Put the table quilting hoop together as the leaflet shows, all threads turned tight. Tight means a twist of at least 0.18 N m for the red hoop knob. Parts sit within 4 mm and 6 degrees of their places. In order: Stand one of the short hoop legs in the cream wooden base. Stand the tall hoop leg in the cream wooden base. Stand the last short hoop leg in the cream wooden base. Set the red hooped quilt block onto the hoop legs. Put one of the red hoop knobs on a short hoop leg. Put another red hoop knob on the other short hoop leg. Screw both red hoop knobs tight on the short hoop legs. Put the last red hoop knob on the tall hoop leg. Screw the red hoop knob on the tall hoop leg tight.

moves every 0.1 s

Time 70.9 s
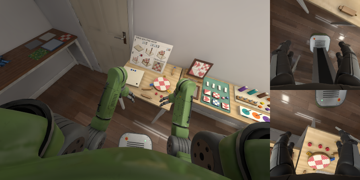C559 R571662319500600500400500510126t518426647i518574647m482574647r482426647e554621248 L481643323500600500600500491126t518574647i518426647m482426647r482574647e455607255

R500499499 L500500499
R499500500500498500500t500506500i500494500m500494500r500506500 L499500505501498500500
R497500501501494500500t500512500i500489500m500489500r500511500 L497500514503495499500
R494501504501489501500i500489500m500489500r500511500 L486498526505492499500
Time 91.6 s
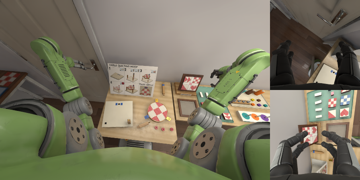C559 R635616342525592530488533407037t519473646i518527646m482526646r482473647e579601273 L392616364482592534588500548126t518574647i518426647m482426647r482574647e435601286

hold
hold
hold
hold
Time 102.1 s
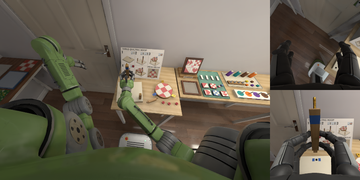C559 R488625365498513599600500502015t519485645i518516645m482516646r482485645e545629252 L393615366482592534588500548126t518574647i518426647m482426647r482574647e436600289

hold
hold
hold
Rt499525487i500463478m500461474
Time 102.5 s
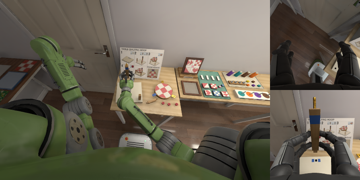C559 R487625364498514599600500502015t519485645i518516645m482516646r482485645e544629250 L392616365482592534588500548126t518574647i518426647m482426647r482574647e435600287

hold
hold
hold
hold
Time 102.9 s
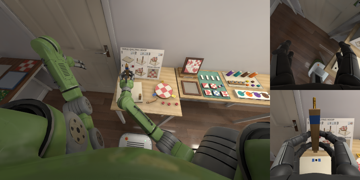C559 R487625365498514599600500502015t518485645i518516645m482516645r482485645e545629251 L392616365482592534588500548126t518574647i518426647m482426647r482574647e435600288

R501512506
R501525511
R501541519
R501551524
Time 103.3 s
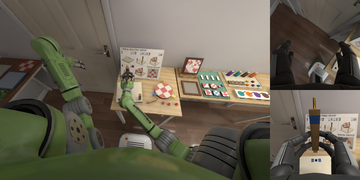C559 R487637371498513599600500502015t518485645i518516645m482516645r482485645e543631253 L392615365482592534588500548126t518574647i518426647m482426647r482574647e435600288

R502558526
R503558524500499500500
R502553519
R502545513
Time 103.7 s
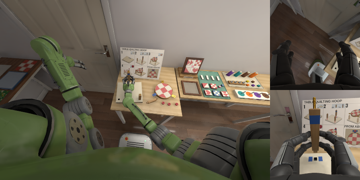C559 R488660380498513599600500502015t518485645i518516645m482516645r482485645e538634260 L392616365482592534588500548126t518574647i518426647m482426647r482574647e435600287

R501534507
R501523503
R501513500
R501507499
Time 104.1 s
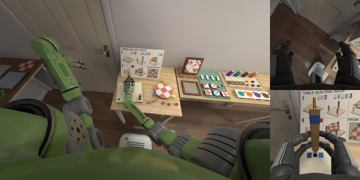C559 R488669382498513599600500502015t518485645i518516645m482516645r482485645e536634264 L392616365482592534588500548126t518574647i518426647m482426647r482574647e435600287

R501503499499500500500
hold
Rt500524487i500464479r500537477
hold
hold
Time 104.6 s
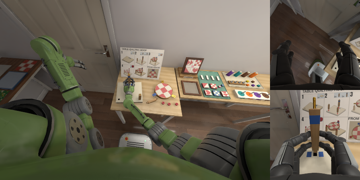C559 R488670382498514599600500502015t518485645i518516645m482516645r482485645e536634264 L392616365482592534588500548126t518574647i518426647m482426647r482574647e435600287

R500502498501500500500
R499505497502500499500t500525486i500463478m500460473r500538476
R499508497
R500508498
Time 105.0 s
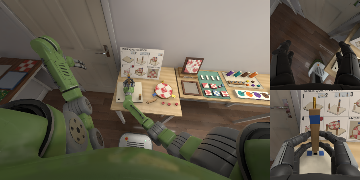C559 R487672382498513599600499502015t518485645i518516645m482516645r482485645e535634265 L392616365482592534588500548126t518574647i518426647m482426647r482574647e435600287

R501507499
R501507499
R501507499
R501507499
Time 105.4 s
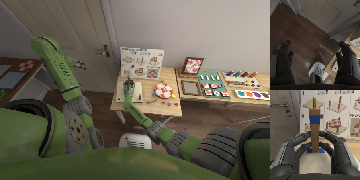C559 R487675382498512599600499502015t518485645i518516645m482516645r482485645e534634266 L392616365482592534588500548126t518574647i518426647m482426647r482574647e435600287

R501509499
R501507499
R501504499
R501501499
